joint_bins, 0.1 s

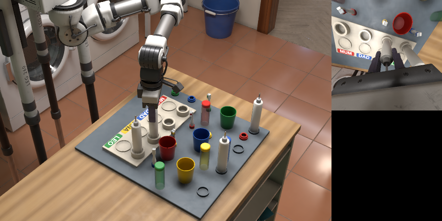R joints -53 103 85 122 77 87 82, 641 -64 138, 0 0 -100, 49 -87 0, 29. Torso joints 667. Base. Camera 1347 -955 1151, -45 61 -66, 81 59 -1

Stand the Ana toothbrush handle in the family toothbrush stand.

128 128 128 128 128 128 128 54 128 128 128 128
